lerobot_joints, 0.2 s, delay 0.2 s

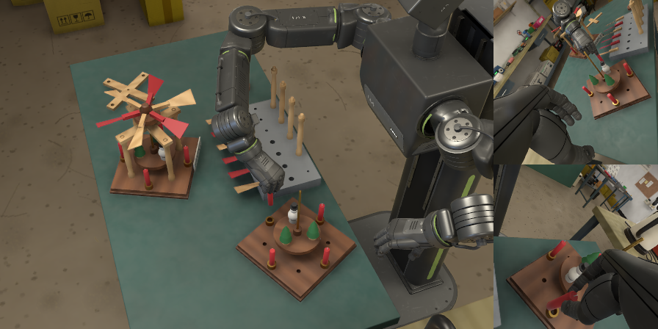R joints 94 20 -99 90 128 -65 -67, 430 44 125, -1 -1 -100, -60 80 0, 3, tips 13 27 104, 13 48 105, 6 38 53, -8 35 47, -18 35 43. L joints 64 124 -50 129 134 -63 -38, 295 372 264, 0 0 -100, -71 70 0, 36, tips 12 -15 104, 18 -63 105, 3 -64 105, -10 -64 102, -23 -66 92. Torso joints 665. Base. Camera 764 866 1233, -21 -62 -75, -94 33 -1
{"right_j1.pos": 93.6, "right_j2.pos": 19.6, "right_j3.pos": -98.9, "right_j4.pos": 89.5, "right_j5.pos": 127.6, "right_j6.pos": -65.2, "right_j7.pos": -67.4, "right_grip.pos": 4, "right_thumb_x.pos": 12.6, "right_thumb_y.pos": 26.7, "right_thumb_z.pos": 104.3, "right_index_x.pos": 13.4, "right_index_y.pos": 47.6, "right_index_z.pos": 105.2, "right_middle_x.pos": 5.6, "right_middle_y.pos": 37.9, "right_middle_z.pos": 52.7, "right_ring_x.pos": -8.5, "right_ring_y.pos": 35.1, "right_ring_z.pos": 47.1, "right_little_x.pos": -18.2, "right_little_y.pos": 34.7, "right_little_z.pos": 42.9, "left_j1.pos": 63.6, "left_j2.pos": 123.7, "left_j3.pos": -50.0, "left_j4.pos": 129.1, "left_j5.pos": 134.0, "left_j6.pos": -63.4, "left_j7.pos": -38.1, "left_grip.pos": 44, "left_thumb_x.pos": 12.1, "left_thumb_y.pos": -15.2, "left_thumb_z.pos": 104.4, "left_index_x.pos": 17.6, "left_index_y.pos": -63.2, "left_index_z.pos": 105.2, "left_middle_x.pos": 3.5, "left_middle_y.pos": -63.9, "left_middle_z.pos": 104.8, "left_ring_x.pos": -10.4, "left_ring_y.pos": -64.2, "left_ring_z.pos": 102.2, "left_little_x.pos": -23.3, "left_little_y.pos": -65.8, "left_little_z.pos": 91.5, "t1.pos": 665.5, "forward.pos": 0.0, "left.pos": 0.0, "turn_left.pos": 0.0}

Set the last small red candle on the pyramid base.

{"right_j1.pos": 91.1, "right_j2.pos": 15.0, "right_j3.pos": -99.5, "right_j4.pos": 83.9, "right_j5.pos": 126.5, "right_j6.pos": -63.8, "right_j7.pos": -68.9, "right_grip.pos": 0, "right_thumb_x.pos": 13.6, "right_thumb_y.pos": 35.1, "right_thumb_z.pos": 101.7, "right_index_x.pos": 15.3, "right_index_y.pos": 39.4, "right_index_z.pos": 102.4, "right_middle_x.pos": 5.5, "right_middle_y.pos": 37.3, "right_middle_z.pos": 53.2, "right_ring_x.pos": -8.7, "right_ring_y.pos": 34.9, "right_ring_z.pos": 47.2, "right_little_x.pos": -17.9, "right_little_y.pos": 34.8, "right_little_z.pos": 42.7, "left_j1.pos": 63.7, "left_j2.pos": 123.7, "left_j3.pos": -49.8, "left_j4.pos": 129.1, "left_j5.pos": 134.1, "left_j6.pos": -63.5, "left_j7.pos": -37.9, "left_grip.pos": 45, "left_thumb_x.pos": 12.0, "left_thumb_y.pos": -14.9, "left_thumb_z.pos": 104.4, "left_index_x.pos": 17.6, "left_index_y.pos": -62.9, "left_index_z.pos": 105.3, "left_middle_x.pos": 3.5, "left_middle_y.pos": -63.8, "left_middle_z.pos": 104.8, "left_ring_x.pos": -10.5, "left_ring_y.pos": -64.8, "left_ring_z.pos": 102.2, "left_little_x.pos": -23.3, "left_little_y.pos": -65.8, "left_little_z.pos": 91.5, "t1.pos": 664.7, "forward.pos": -0.1, "left.pos": -0.2, "turn_left.pos": 0.0}
